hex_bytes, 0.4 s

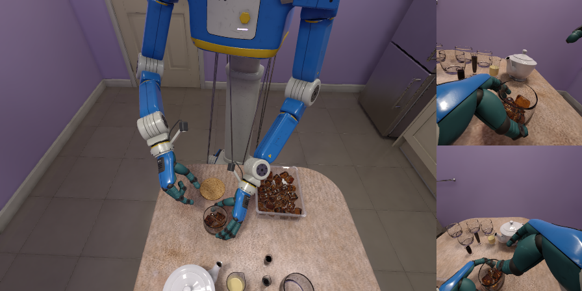R -72 547 321, 68 71 -19, -28 1 -96, 23, tips 15 21 125, 15 74 126, 6 43 74. L -5 702 305, -77 61 -18, -22 0 97, 77, tips 15 -1 124, 21 -93 125, 4 -93 125. Base. Camera 740, 0 73 68, 100 0 0

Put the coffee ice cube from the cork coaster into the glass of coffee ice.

800800800800800800B078008008008008008008008008008008008008008008000007FE8C67F78017697FE7FF75C800800800800
